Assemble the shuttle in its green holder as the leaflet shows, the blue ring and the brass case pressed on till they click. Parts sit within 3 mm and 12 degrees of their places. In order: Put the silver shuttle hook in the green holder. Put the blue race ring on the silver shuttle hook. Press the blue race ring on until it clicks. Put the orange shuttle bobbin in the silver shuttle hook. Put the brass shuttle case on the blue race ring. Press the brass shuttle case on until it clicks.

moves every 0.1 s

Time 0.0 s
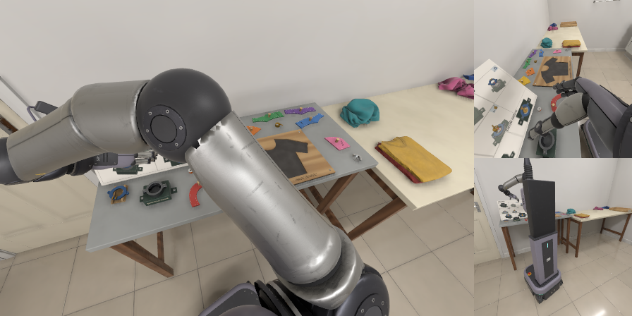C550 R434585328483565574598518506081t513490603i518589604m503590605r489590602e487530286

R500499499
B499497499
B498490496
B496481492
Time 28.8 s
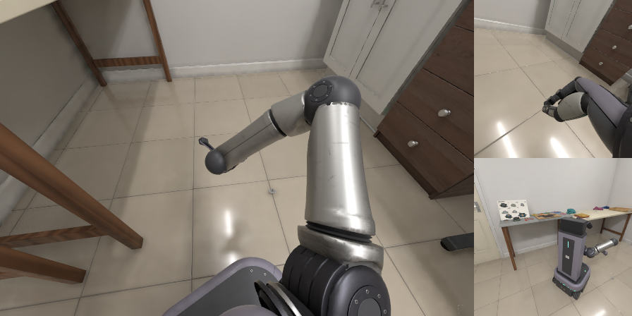C550 R495634360475588541584499554000t512532604i515541605m505537558r492534551e540547318

R500524500e500525500
R500523499e501524500
R500522499e501523500
R500522500e500523500
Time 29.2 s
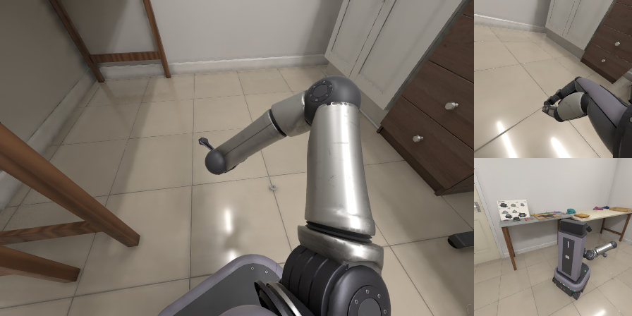C550 R495634360475587541584499554000t512532604i515541605m505537558r492534551e540547318

R500522500e500523500
R500523500e500523500
R500523499e500523500
R500522500i500501500e500523500
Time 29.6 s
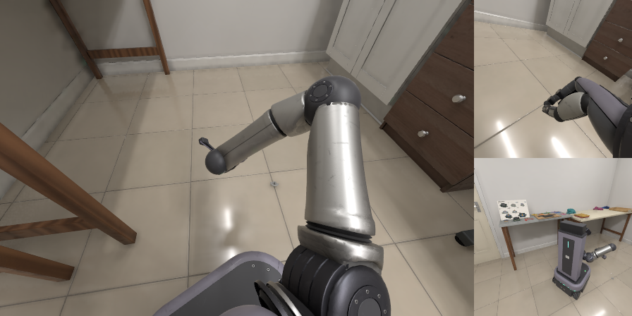C550 R495634360475587541584499554000t512532604i515541605m505537558r492534551e540547318

R500519500e501522499
R500515500e503520498
R500510499e503514498
R500505499
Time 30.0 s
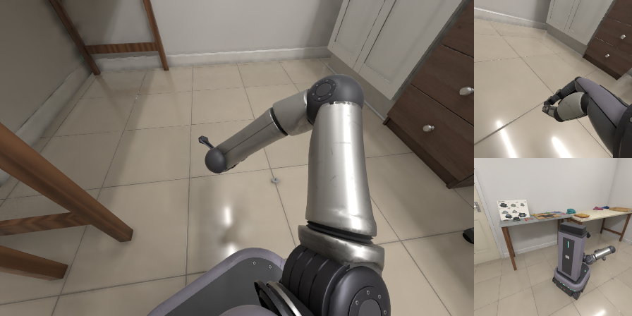C550 R495632360475587542584499554000t512532604i516541605m505537558r492534551e540546317

hold
R500501500
Ri500501500
hold
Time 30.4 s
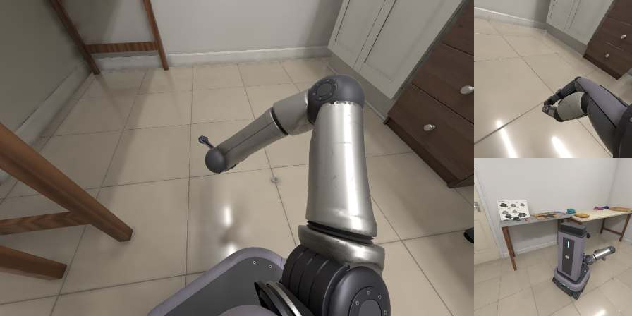C550 R495632360475587541584499554000t512532604i516541605m505537558r492534551e540546317

hold
R505506500501502501500t500503499i500502500
R511514500502506501500t500493501i499511502m500500501r500500501
R522523500504511502500t500479501i499527503m500500503r500500503
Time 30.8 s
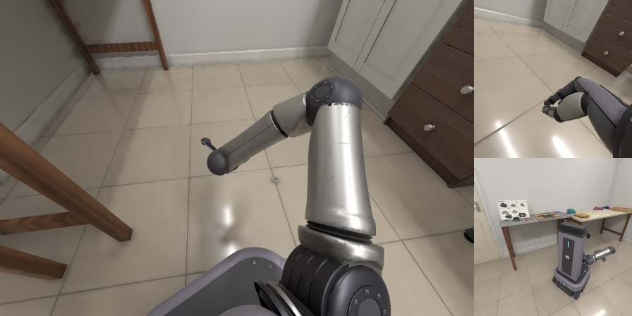C550 R497635360476587544587499550000t512529604i515545606m505537559r492534552e540547318

R531528500506516503500t500473500i498531501m500500504r500500504
R541533500508520503500i498527499
R547535500510523503500i498515497
R550536500510524503500t500496500
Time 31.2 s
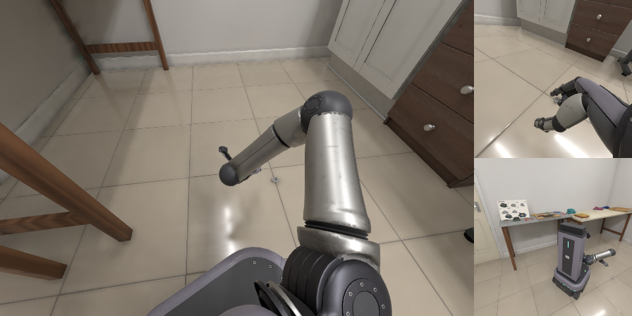C550 R512647361485581557596499526037t512505604i513573607m505537562r492534555e541555320

R550537499511524503500i500501498
R550537499511525501500i500500499
R549537498511524500500t501501500
R545534498510523500500
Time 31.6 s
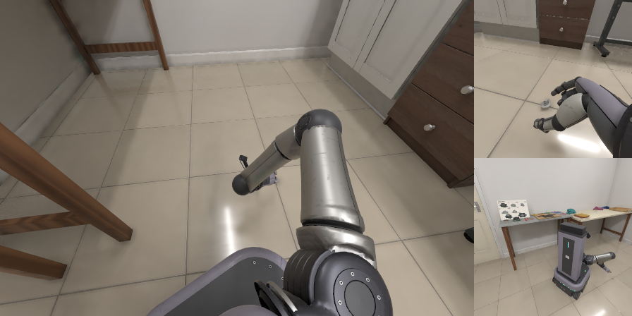C550 R531661361504572569600499496037t512505604i513573606m505537562r492534555e542567323

R540532498509520499500i500499500
R530527499506515499500t500501500
R521522499504510499500
R511513500
